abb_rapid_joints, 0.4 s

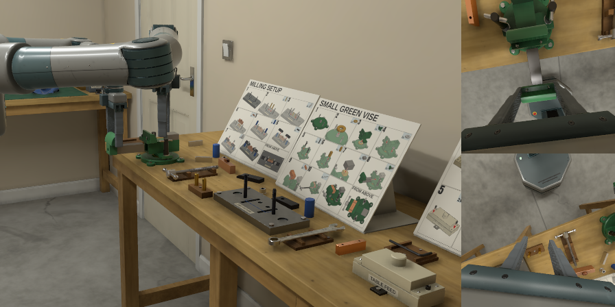R joints 97 51 -87 118 -82 95 -83, 525 -257 187, 0 0 -100, 50 87 0, 52. L joints 88 28 -92 120 -93 88 91, 487 74 87, -1 -1 -100, -1 -100 1, 76. Torso joints 710. Base. Camera -78 -1696 535, 48 84 -26, 87 -49 2
T_ROB_R: MoveAbsJ [97.1,51.3,-87.2,118.2,-82.2,95.2,-82.6], vmax, fine, tool0;
T_ROB_R: g_MoveTo 51.6;
T_ROB_L: MoveAbsJ [87.6,28.3,-91.7,120.2,-92.9,88.2,91.2], vmax, fine, tool0;
T_ROB_L: g_MoveTo 75.9;
Set_torso [710.1];
Set_base [0.0,0.0,0.0];

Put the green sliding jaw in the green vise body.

T_ROB_R: MoveAbsJ [97.1,51.4,-87.2,118.3,-82.2,95.2,-82.5], vmax, fine, tool0;
T_ROB_L: MoveAbsJ [88.0,28.4,-91.7,120.2,-93.4,88.2,91.2], vmax, fine, tool0;
T_ROB_L: g_MoveTo 65.9;
Set_base [-0.2,0.1,0.0];
